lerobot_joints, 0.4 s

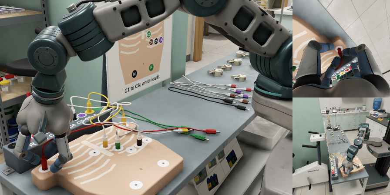R joints 19 -75 49 70 20 49 36, 586 339 73, 29 2 -96, 96 5 29, 83, tips 0 -41 158, 18 0 153, 0 61 159, -18 0 153. Torso joints 550. Base. Camera 35 651 459, 58 -72 -39, -78 -63 0
{"j1.pos": 19.1, "j2.pos": -75.0, "j3.pos": 49.0, "j4.pos": 69.6, "j5.pos": 20.2, "j6.pos": 49.0, "j7.pos": 35.8, "grip.pos": 52, "thumb_x.pos": 0.0, "thumb_y.pos": -41.2, "thumb_z.pos": 157.9, "index_x.pos": 18.0, "index_y.pos": 0.0, "index_z.pos": 153.2, "middle_x.pos": 0.0, "middle_y.pos": 61.1, "middle_z.pos": 159.1, "ring_x.pos": -17.8, "ring_y.pos": 0.0, "ring_z.pos": 153.2, "t1.pos": 550.4, "forward.pos": 0.0, "left.pos": 0.0, "turn_left.pos": 0.0}

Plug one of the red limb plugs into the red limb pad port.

{"j1.pos": 19.1, "j2.pos": -75.1, "j3.pos": 49.0, "j4.pos": 69.7, "j5.pos": 20.3, "j6.pos": 48.9, "j7.pos": 35.9, "grip.pos": 63, "thumb_x.pos": 0.0, "thumb_y.pos": -47.2, "thumb_z.pos": 157.5, "index_x.pos": 17.5, "index_y.pos": 0.0, "index_z.pos": 157.2, "middle_x.pos": 0.0, "middle_y.pos": 73.8, "middle_z.pos": 160.3, "ring_x.pos": -18.2, "ring_y.pos": 0.0, "ring_z.pos": 157.2, "t1.pos": 550.3, "forward.pos": 0.0, "left.pos": 0.0, "turn_left.pos": 0.0}
